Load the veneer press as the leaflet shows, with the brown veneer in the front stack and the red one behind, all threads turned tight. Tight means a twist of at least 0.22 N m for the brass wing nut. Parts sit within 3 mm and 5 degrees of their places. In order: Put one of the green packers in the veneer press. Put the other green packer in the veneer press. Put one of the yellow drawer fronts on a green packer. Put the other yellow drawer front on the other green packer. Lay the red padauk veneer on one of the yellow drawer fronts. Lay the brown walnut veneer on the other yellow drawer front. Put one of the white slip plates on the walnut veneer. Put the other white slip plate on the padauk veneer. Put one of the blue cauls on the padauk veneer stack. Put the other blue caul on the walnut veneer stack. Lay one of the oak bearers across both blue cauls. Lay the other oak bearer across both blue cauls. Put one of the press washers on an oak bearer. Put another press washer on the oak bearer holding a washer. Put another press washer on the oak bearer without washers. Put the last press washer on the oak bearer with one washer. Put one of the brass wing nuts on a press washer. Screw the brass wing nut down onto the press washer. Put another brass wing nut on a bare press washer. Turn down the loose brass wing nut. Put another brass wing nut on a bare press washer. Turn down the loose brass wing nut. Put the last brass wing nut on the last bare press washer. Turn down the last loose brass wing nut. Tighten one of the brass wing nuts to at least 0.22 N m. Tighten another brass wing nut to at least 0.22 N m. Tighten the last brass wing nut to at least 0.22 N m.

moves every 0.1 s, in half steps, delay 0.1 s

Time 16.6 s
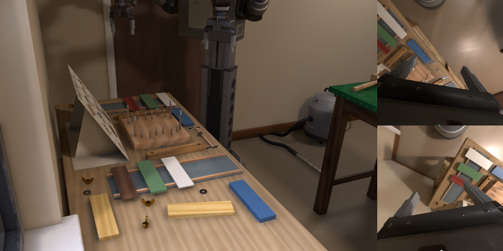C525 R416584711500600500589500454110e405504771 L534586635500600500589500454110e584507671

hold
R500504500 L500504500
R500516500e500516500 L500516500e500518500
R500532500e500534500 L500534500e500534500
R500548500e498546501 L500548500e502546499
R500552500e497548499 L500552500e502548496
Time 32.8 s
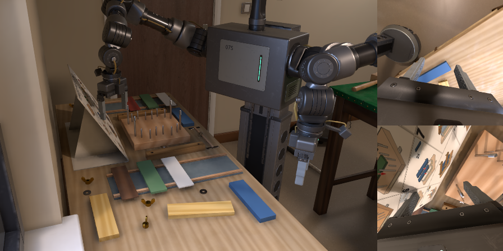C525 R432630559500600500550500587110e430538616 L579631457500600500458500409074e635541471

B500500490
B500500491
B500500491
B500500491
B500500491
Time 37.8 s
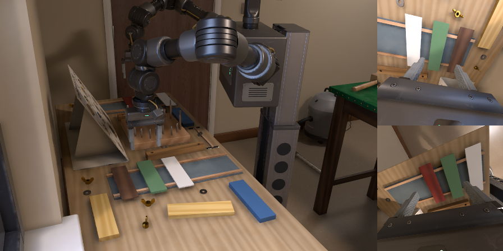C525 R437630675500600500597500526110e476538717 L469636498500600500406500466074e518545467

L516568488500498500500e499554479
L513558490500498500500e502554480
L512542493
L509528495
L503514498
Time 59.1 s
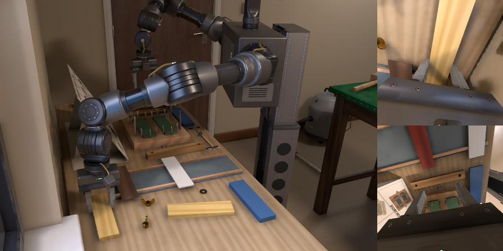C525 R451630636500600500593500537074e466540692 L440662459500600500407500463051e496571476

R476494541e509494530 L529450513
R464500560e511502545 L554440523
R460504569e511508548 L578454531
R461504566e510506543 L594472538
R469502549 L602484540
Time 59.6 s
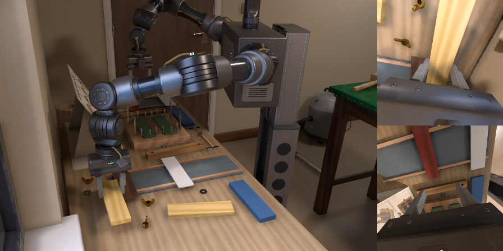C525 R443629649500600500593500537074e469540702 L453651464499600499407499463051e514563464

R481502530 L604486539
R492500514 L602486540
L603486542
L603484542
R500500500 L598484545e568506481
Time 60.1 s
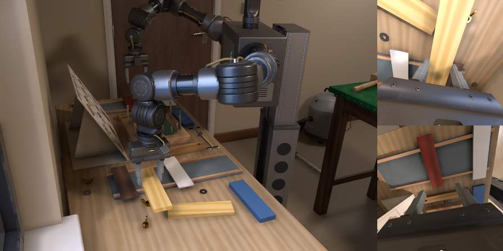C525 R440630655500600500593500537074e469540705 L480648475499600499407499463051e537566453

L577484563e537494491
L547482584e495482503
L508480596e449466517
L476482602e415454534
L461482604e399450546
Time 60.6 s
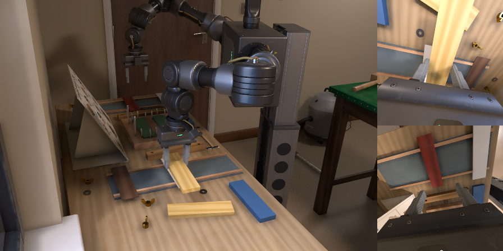C525 R440630654500600500593500537074e470540705 L492643494499600499407499463051e533560456

L459484605e397454554
L459484605e398458563
L461482604502500499500e403460572
L459482605e408464576
L459484605e414470581
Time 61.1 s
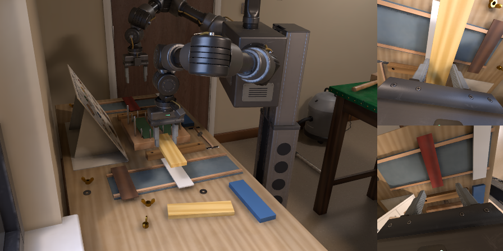C525 R440630654500600500593500537074e469540705 L481638521500600500407500463051e507549473

L460484602e422474583
L460482602e429476586
L460482602e435478589
L461484600e444482591
L461484600e449484593
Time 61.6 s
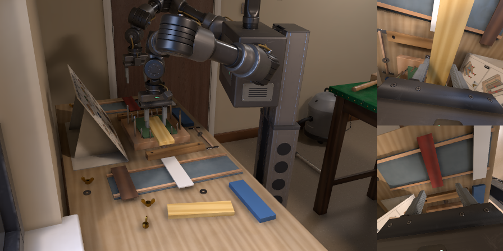C525 R440630654500600500593500537074e470540705 L471634547500600500407500463051e488542496

L462484601e455488594
L460490602e458492599
L460500602
L459512601
L461522597
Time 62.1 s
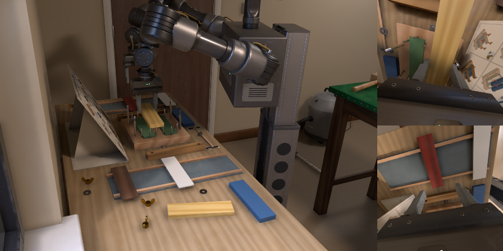C525 R440630655500600500593500537074e470540705 L460632574501600500407500463051e477542522

L467530584
L474534565
L484532538
L493528516e493516519
L498518501e497506507
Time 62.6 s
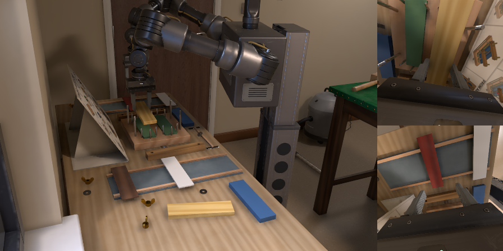C525 R440630655500600500593500537074e470540705 L453640592500600500407500463051e472549538

hold
hold
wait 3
L502498499
hold
hold
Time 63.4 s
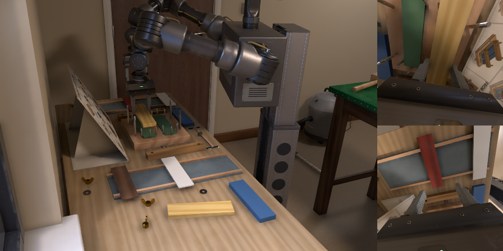C525 R440630655500600500593500537074e469540705 L453642592500600500407500463051e472549538

hold
L504500491496500498500
L507500484493500497500
L507498481492500498500
L507498484492500498500
hold
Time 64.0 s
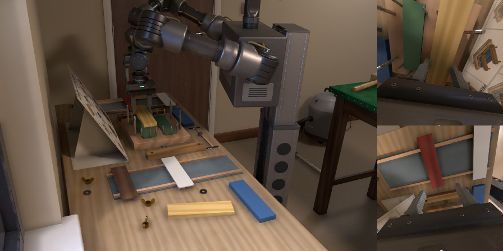C525 R440630655500600500593500537074e469540705 L454642588502600495407500463051e472548538

L502500496
hold
hold
L500510500
L500522500
L500528500
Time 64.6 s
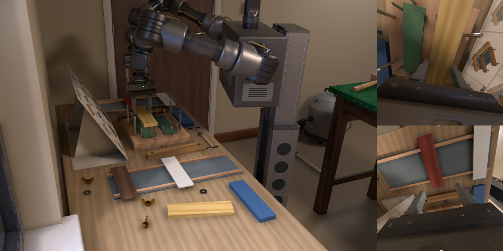C525 R440630655500600500593500537074e469540705 L455643588502600494407500463051e472550539

L500528500
L500532500
L500538500
L500532500
L500522500
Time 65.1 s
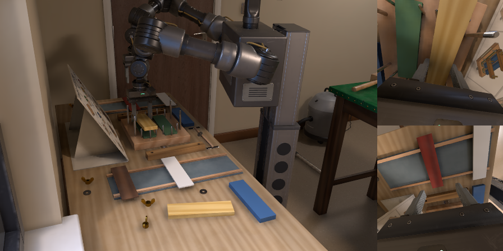C525 R440630655500600500593500537074e469540705 L455651588503600493407500463051e470555540

L500518500
hold
hold
hold
L500506500
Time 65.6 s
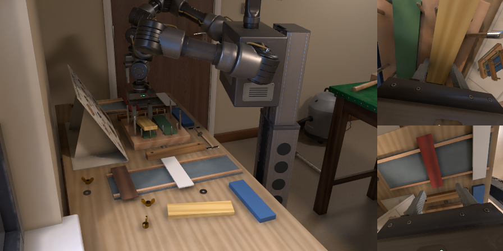C525 R440630655500600500593500537074e469540705 L455651588502600494407500463051e470555539

L500494500503500501500
L497480507508500502500
L494466513515500505500
L496466517519500507500e509480461
L497472514519500507500
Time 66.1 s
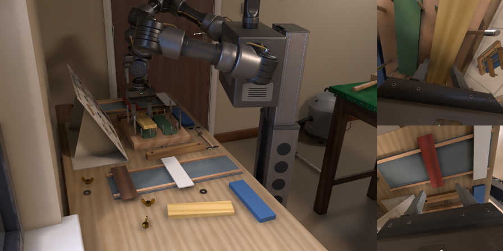C525 R439630655500600500593500537074e470540705 L454647590500600501407500463051e471552534

L496480512515500505500
L496488509509500504500
hold
hold
L500498500
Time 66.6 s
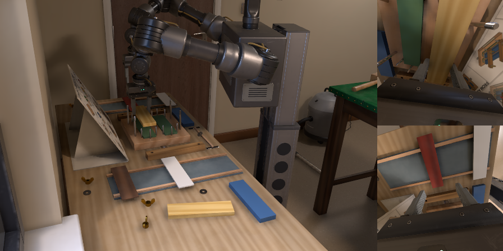C525 R439630655500600500593500537074e470540705 L453643592496599511407500463051e472552529

hold
hold
hold
L500510500
L500520500500498500500
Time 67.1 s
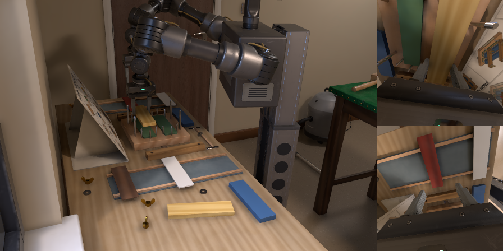C525 R440630655500600500593500537074e469540705 L453644592496599511407500463051e472552530

L500524500
L500524500
L502530499
L501534502
L501528502
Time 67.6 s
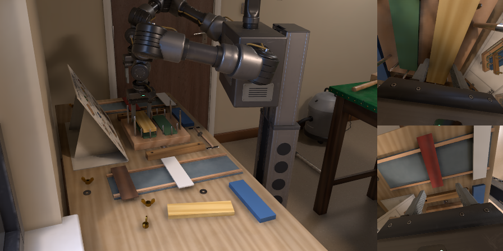C525 R440630654500600500593500537074e469540705 L453651592496599511407500463051e470558530

L500518500
hold
hold
hold
L501500502500500500523
hold
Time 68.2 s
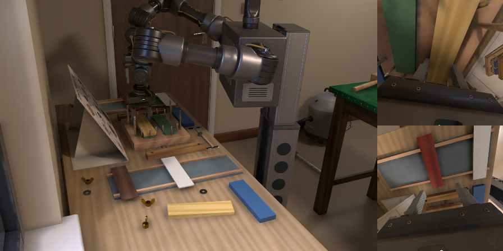C525 R440630654500600500593500537074e469540705 L453654592496599511407500462051e470560530

hold
hold
hold
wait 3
R500496507500506500500 L499484498
R499492517500512500500 L501466497
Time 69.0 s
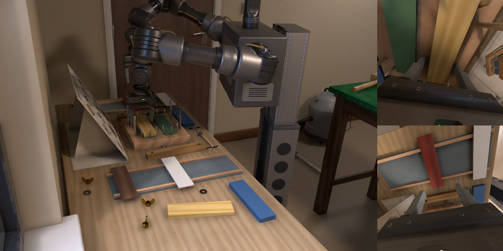C525 R439630655500600500593500536074e470540705 L453653592496599511407500463074e470559530

R498496534500522500500 L501436497e514450492
R498502546500530500500 L503416493500504500500e520436487
R499506540500528500500 L503414470500516500500e528434469
R499504529500520500500 L505428443497530499500e531446448
R498502513500510500500 L501456415497544499500e531466432
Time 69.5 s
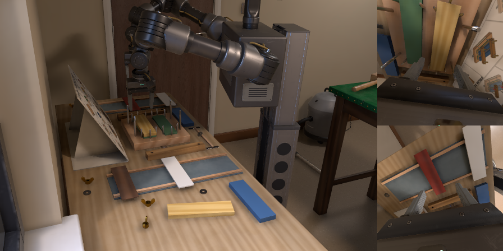C525 R439630664500600500599500515074e472542712 L453634586497599511404499473074e476544523

L501484396497554499500e533480423
L501498391497558499500
L503498390496558500500
L502498393496558500500
L502498393496558500500
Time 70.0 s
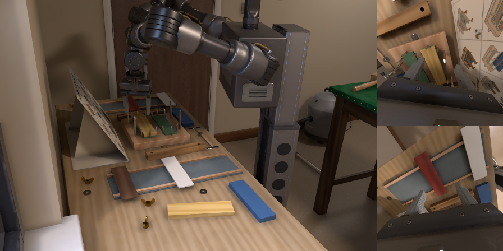C525 R439630665500600500599500514074e472542713 L454631558501600508403499524074e485541503

L501498391496560500500e539486445
L501498391496560500500
L501498391497560502500
L501498391497558502500
L501498391497558502500
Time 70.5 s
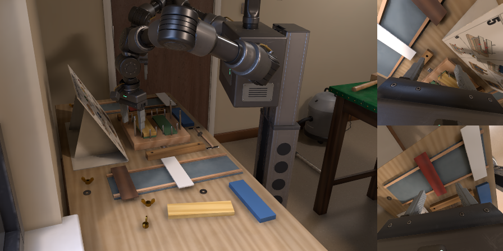C525 R439630665500600500599500514074e472542713 L454631529504600504429500571074e496539488

L499496392498558504500e539512450
L499498392498560504500e540512451
L500498394498560504500e540504461
L499498392498558504500
L500498394498558504500
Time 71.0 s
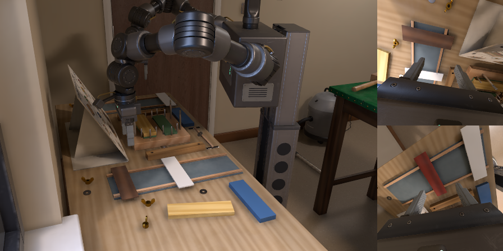C525 R439630665500600500599500514074e472542713 L454630497502600501480499598074e507541477

L499496404498552504500e530512469
L499498418498546504500e524516474
L499500442499534503500
L500500462498522501500
L500498481498510501500
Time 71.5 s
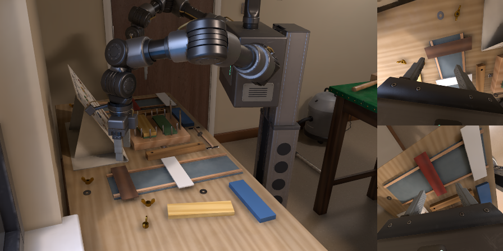C525 R439630664500600500599500514074e472542713 L454630481500600501512499599074e512544471

hold
L500498500500500500500
hold
hold
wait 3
L499500503
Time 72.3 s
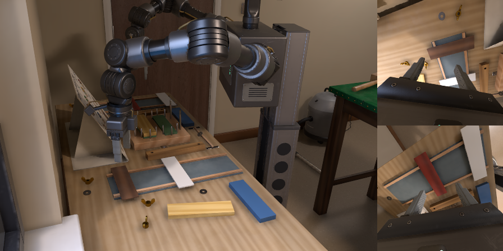C525 R439630665500600500599500514074e472542713 L454630480500600500513500599074e512544471

hold
hold
hold
B497500504
B490500518
R503498498 L503500498 B480499537
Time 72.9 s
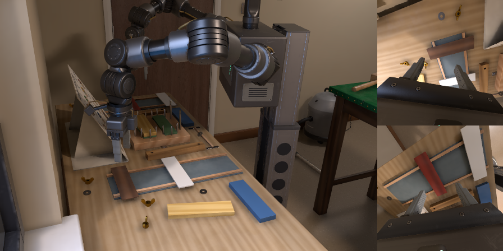C525 R439630664500600500599500515074e472542711 L455630480500600500512500599074e517544470

L509498495 B472499552
R507492493 L512498493 B467498559
B468498558
B473499549
R496504505 B482499531
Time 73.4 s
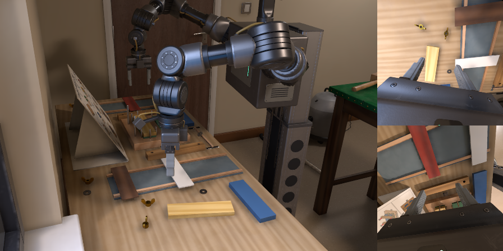C525 R447629638500600500594500534074e469542691 L500630461500600500492499600074e562544464

L490500506 B492500514
R491506505 L489502505
R495504503
hold
L504498500
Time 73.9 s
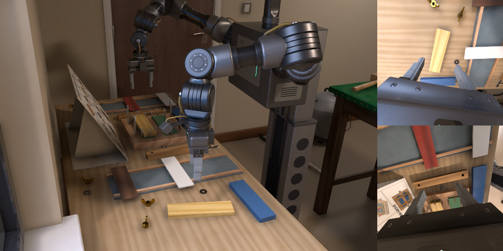C525 R448630635500600500593500537074e469542689 L507630459500600500489500599074e567544464

hold
hold
hold
hold
hold
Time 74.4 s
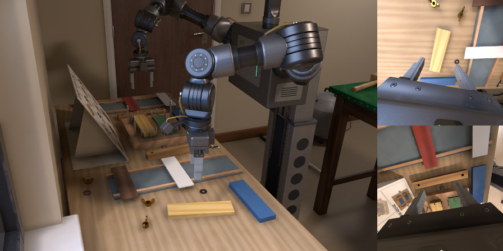C525 R448630634500600500593500537074e469542689 L507630459500600500488500599074e567544464

hold
L503512501
L500528500
L502550499e499536487
L503566501e497550483
